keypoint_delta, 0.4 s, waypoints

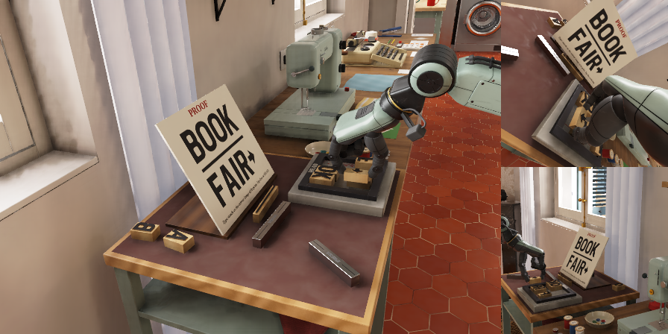R 200 404 783, 12 96 27, -92 0 40, 28, tips 20 23 148, 20 87 150, 8 54 76, -13 51 68. Base. Camera 484, -3 44 90, 100 6 0

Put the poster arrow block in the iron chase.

R496504505494499500522501488t501513498i502487498m500500500r500500500 B500500500
